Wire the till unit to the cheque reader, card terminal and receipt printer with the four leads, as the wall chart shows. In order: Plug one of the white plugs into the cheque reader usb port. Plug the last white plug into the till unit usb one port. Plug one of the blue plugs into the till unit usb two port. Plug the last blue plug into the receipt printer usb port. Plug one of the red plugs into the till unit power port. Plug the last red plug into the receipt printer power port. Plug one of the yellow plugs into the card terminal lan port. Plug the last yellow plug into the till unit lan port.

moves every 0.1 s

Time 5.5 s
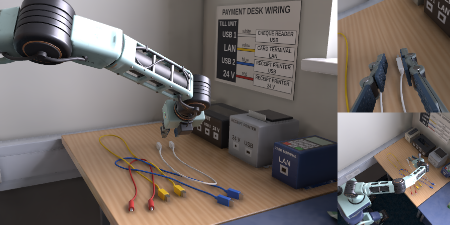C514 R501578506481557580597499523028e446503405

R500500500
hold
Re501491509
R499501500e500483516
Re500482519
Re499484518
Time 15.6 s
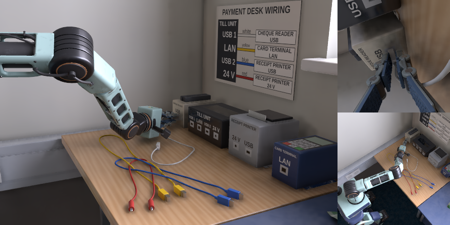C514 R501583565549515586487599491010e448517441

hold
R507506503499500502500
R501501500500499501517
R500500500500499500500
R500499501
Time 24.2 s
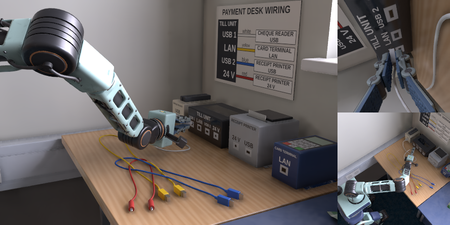C514 R511578528548514586487599491009e448509409

hold
hold
hold
R496504510500499500500
R492507520499499500500
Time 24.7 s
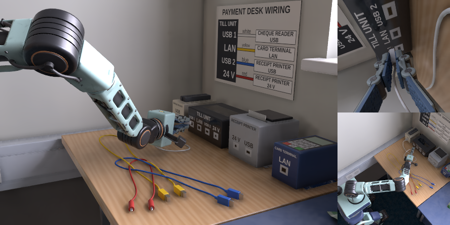C514 R510578531548515587487599490009e448509410

R493508522
R496506516
R499504511
R501503508
R503502506
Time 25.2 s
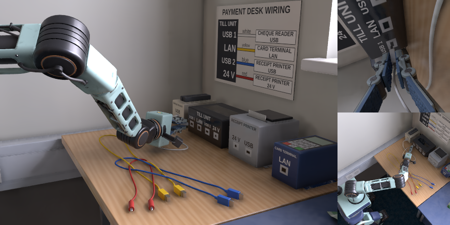C514 R509581538548516586487599490009e449512417

R505502505
R505502505e500506501
R504502504
R504501503
R503501503
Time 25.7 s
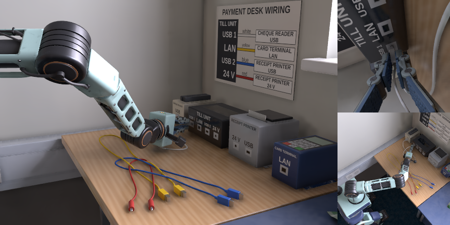C514 R511582540548515586487599490009e449514419

hold
hold
R502500502
R502498502
R503500503
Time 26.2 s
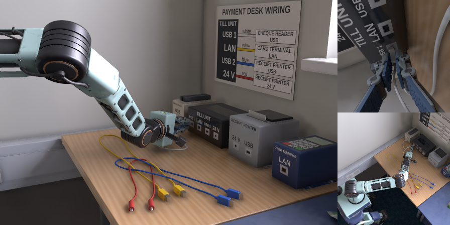C514 R511582540548516586487599489009e449514419

R504503503500501499500
R504505504
R505507504500501500500
R505507504
R505507504499501501500
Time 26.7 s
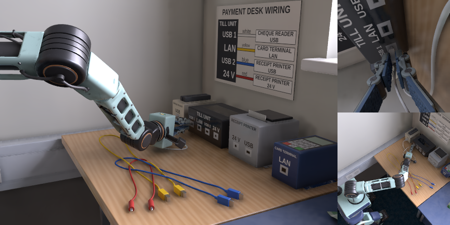C514 R511582540549513586488599491009e449516420

hold
hold
hold
R507506504497501502500
R509506504496501502500
R510507505497500503500
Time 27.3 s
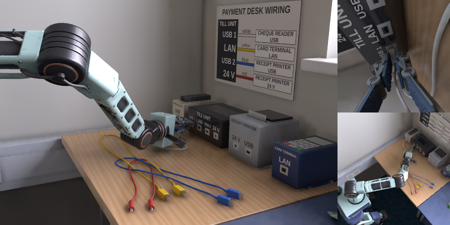C514 R512582541549515586488599490009e449515421

R510508505499500502500
R510509506498502502500
R509509506497503501500
R510510506497502502500
R510512505
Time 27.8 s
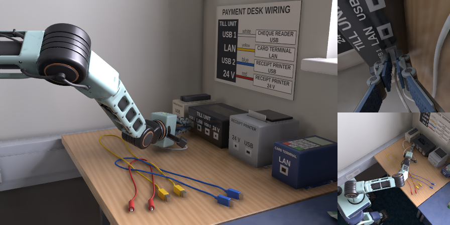C514 R513582541549515586488599490010e450516422

R510512505498501503500
R510513505497501503500
hold
R509513505
hold
hold
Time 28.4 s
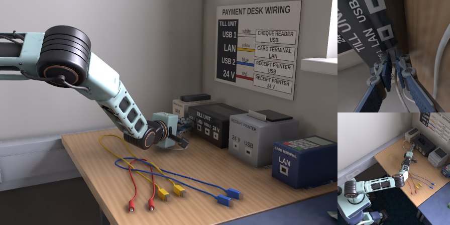C514 R513583541549515586488599490010e450517422

R504508502498500502500
R500503501500499501517
R499502500
hold
R500498500
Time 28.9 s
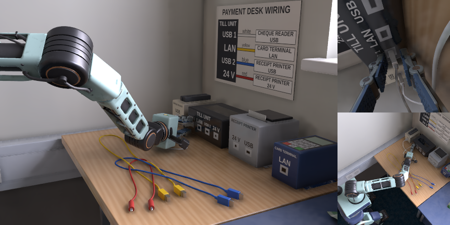C514 R513583542548514587488599490027e450516421

R500499499498500501500
R498495494493503504500
R495490487488505508500
R494488483485505510500
R496490481485505511500
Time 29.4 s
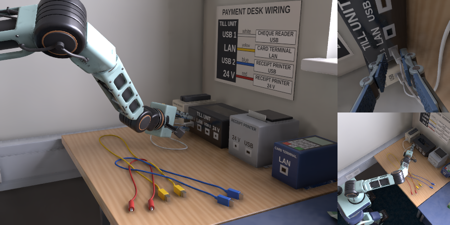C514 R511579537550532580477595476027e448499422

R498490478485505512500
R499490475485504512500e480446514
R501489471485504512500e480454510
R503489468486504513500e483466500
R505490462486503514500e489480484
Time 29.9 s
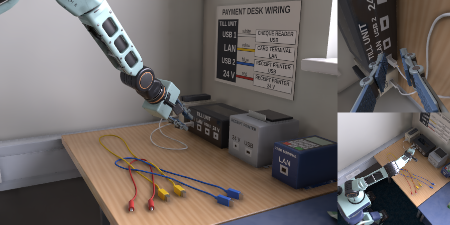C514 R511574522546562564455578456027e438473426

R508489456486503513500e495492472
R510489451487503512500e498500468
R512491449488502510500e499503472
R512492449489501508500
R512493449490501507500
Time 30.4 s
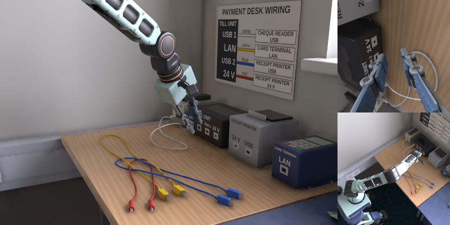C514 R516568496533583544439555443027e436471411

R512494448490501504500
R511495448490501502500
R511495447489501500500e492490493
R512496449488501497500
R511497449486501495500
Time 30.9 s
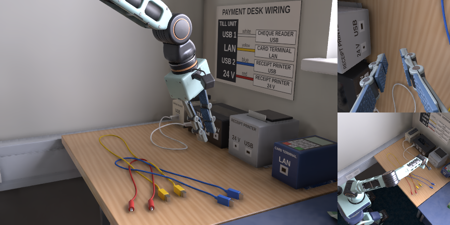C514 R522565470531591529437542435027e432467405

R510499450485502493500
R509500455484503492500
R508502461482503492500
R507504468482503491500
R505505473483503491500
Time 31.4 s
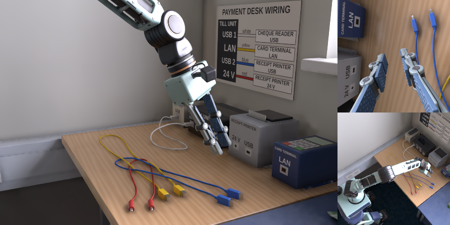C514 R527566444546589497439530427027e428459412

R504506478483504492500
R503507482482505493500
R503509485482505493500
R502510488482505493500
R502512491482505493500
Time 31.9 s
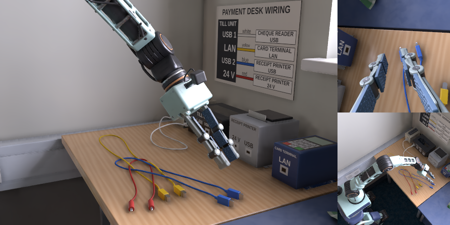C514 R529570434556576467436514425027e429460431

R502512496482506494500
R501514498482506494500
R501514500484506495500
R500509501490504497500
hold
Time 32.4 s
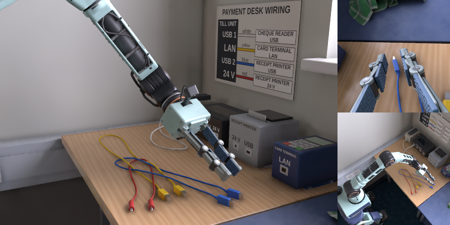C514 R530576433557558442429500430027e435473447

hold
hold
hold
hold
R501509501500495500500
R503518502500491500500
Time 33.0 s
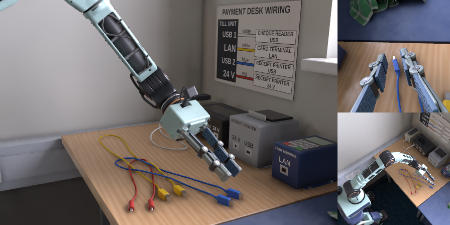C514 R530577433559557443431500428027e435473447

R502520501500494500500
R500518500
R500514500
R500509500
R500505501
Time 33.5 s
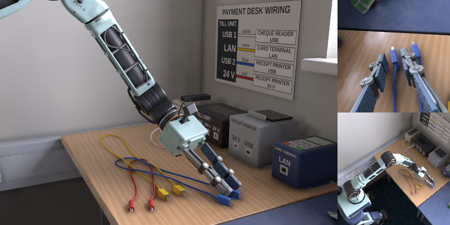C514 R531585433562557446435500424027e437478448

hold
hold
R500500500500500500473
hold
hold
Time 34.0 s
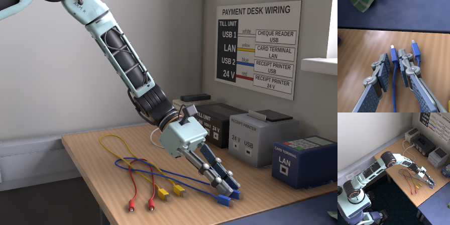C514 R531586433562557446435500424013e437478448

hold
hold
hold
hold
hold
R499489503495495504500
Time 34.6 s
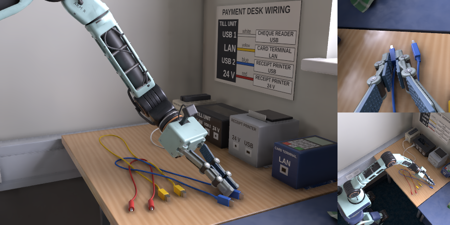C514 R530586433562557446436498424009e437478448

R497478506491490509500
R495476512490489510500
R494479516489489510500
R492483522487489509500
R491485526487489508500
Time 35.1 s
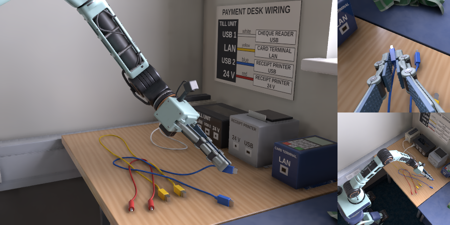C514 R527574442564557448456471415009e432470450

R489488531488489508500
R487489534487489508500
R486491538487489507500
R486493540487489506500
R485495542486488505500
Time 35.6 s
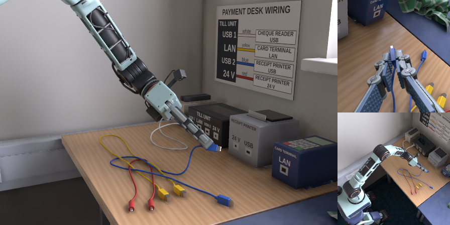C514 R519569462567553448480446418009e427468459

R485496543486488505500
R485497545486488505500
R485498544487489504500
R485499545486489503500
R486499546486488502500
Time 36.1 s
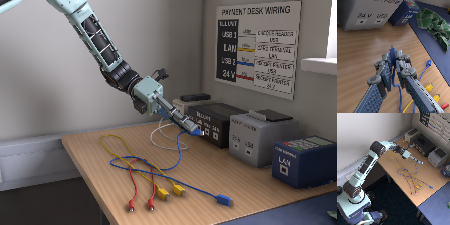C514 R512568484574546451500427432009e422473472

R487501545486488502500
R489502543486488501500
R490503542486487501500
R491504541486487500500
R493504538486488499500
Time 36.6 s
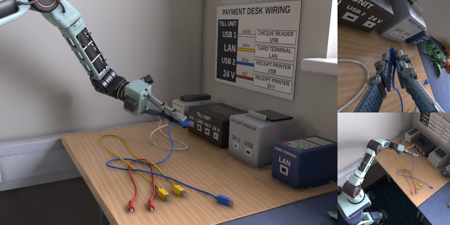C514 R505569510584534459515410458009e416482485

R495505536486487499500
R498506532487487499500
R501508529487487498500
R504510526486487498500
R507511523486487497500
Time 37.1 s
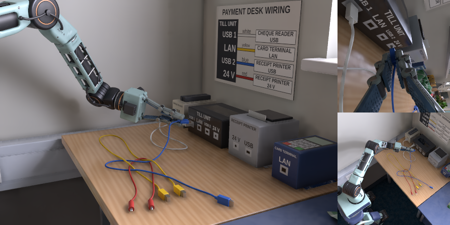C514 R505573526594522472519403488009e412493493

R511512518487487496500
R512513513488488497500
R508509507493492498500
R503503502
hold
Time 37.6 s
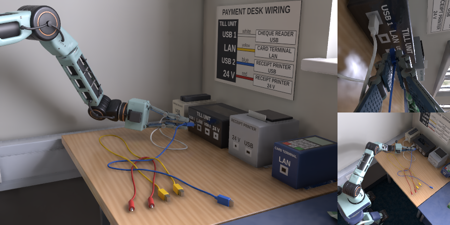C514 R509577531598514483515401504009e411500496

hold
R505503490
R509507482500500501500
R511507481
R509505486
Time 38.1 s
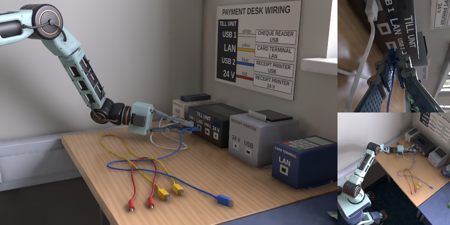C514 R513580525597515483516401504009e413500494

R508504492
R507503496
R507501499
R507500501
R506501501
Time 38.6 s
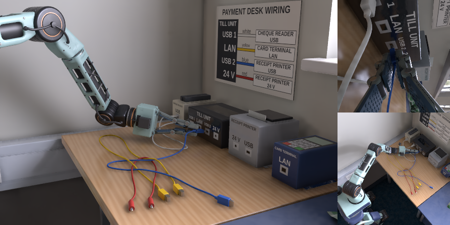C514 R517581524597515483516401504009e415501493

R505501500
R505501501
R505500501
hold
R502500500
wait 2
R503499501
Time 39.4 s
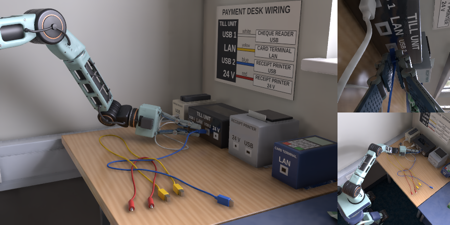C514 R518581524597515483516401504009e416503493

R503498501
R504500501
R505502501500499499500
R506505502500498499500
R506506502
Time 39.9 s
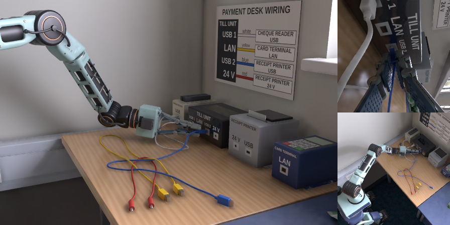C514 R519581524598514483515401504009e416504493

R506506502
R506506502
hold
hold
R507506502500499503500
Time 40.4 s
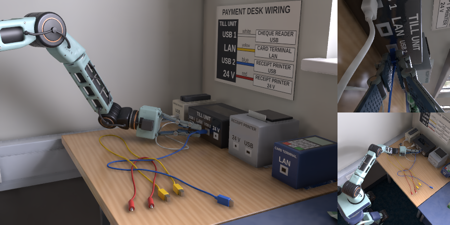C514 R519582524598513483514401504009e416505493

R508506503
R510506502500499504500
R511507501501497504500
R511508501
R510509502499499502500
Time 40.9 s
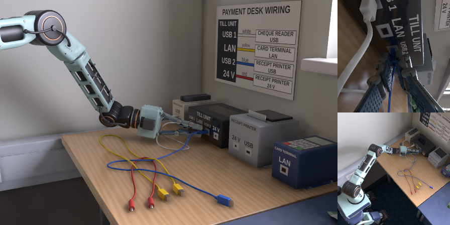C514 R520582524598515485516401503009e417504492

R511510502498500503500
R510511501
R511511501500498504500
R512512501
R512512501500498505500
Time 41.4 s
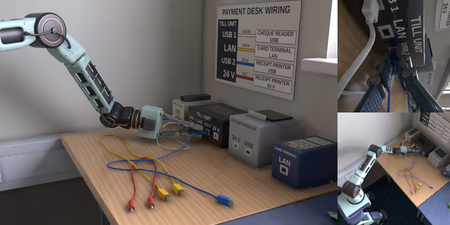C514 R520582525598515484516401503010e417506493

hold
hold
R505506500499501502500
R499501499499502500517
R498500499
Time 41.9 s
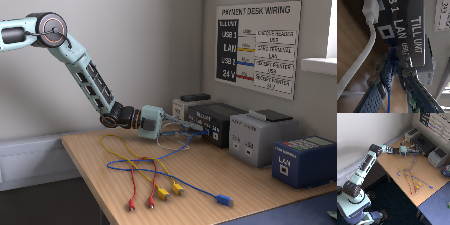C514 R520582524598515484515401503011e416505493

R499499499
R500498500500500500500
R499499500501501500500
R493495500505506502500
R487490499510510503500
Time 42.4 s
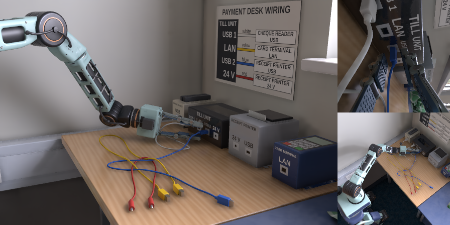C514 R519581524597517480517401500028e416504493

R486489495512512503500
R489490489512513503500
R492489483512513503500
R493489479513513502500
R496490474513513501500
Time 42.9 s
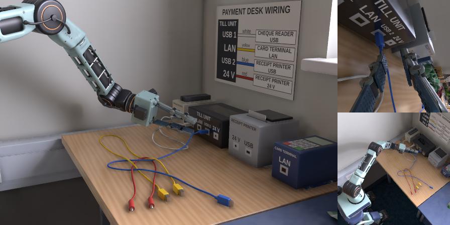C514 R513575518589528464519406472028e417495490

R498492470513513501500
R500492467513513500500
R501492464513513500500
R502493461513513500500
R503493458513513499500
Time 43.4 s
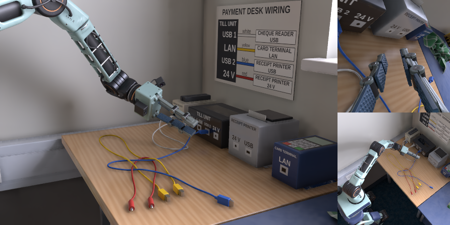C514 R513571499579539453510416446028e421483480

R505493457513512498500
R506494456513512498500
R505495455513512498500
R506495453513513497500
R506495453512513496500
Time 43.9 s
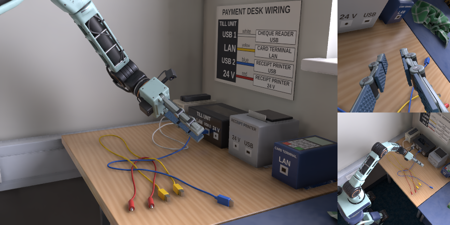C514 R515568477571548448494430428028e425472467

R506496454512512495500
R506497455512512495500
R506498456512512495500
R507499457512512494500
R506500459512512493500
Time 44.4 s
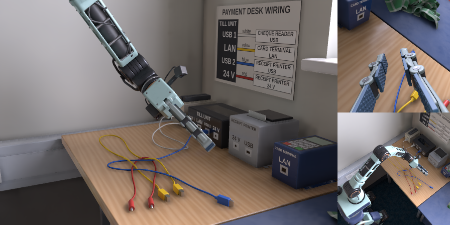C514 R520566450562554444468453418028e427465454

R505501462512511493500
R504504465511511493500
R505505468511512492500
R504507472510512492500
R503510478510511491500
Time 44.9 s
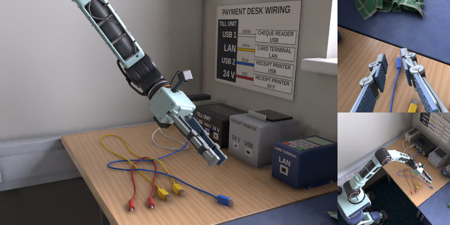C514 R522568433559558443447475419028e429464446

R502512482510511490500
R501515487509511490500
R500516492508510490500
R500511497505506494500
R500504499
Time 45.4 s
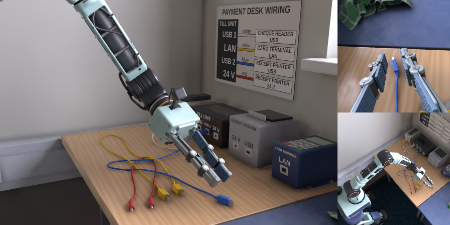C514 R523576425557557441429499430028e432468445

hold
R500500500500500500500
hold
R500501500
R501508501500496500500
R502516503500492500500
R501518503500494500500
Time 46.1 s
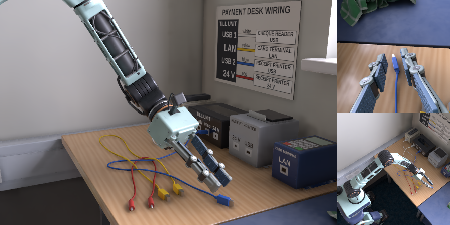C514 R524579425561557445433500426028e433469446

R500516502
R500514500
R500509500
R500505500
hold
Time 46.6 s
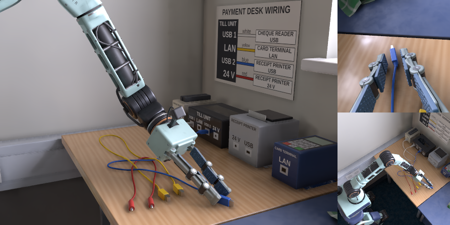C514 R524586426562557446434500425028e435473447

hold
R500499500501500500473
hold
R500500500500500500500
hold
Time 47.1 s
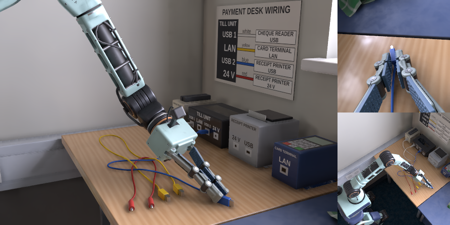C514 R524585426562557446434500425010e435473447

hold
hold
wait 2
R500489502496495505500
R500478504491490509500
R499475506489489510500
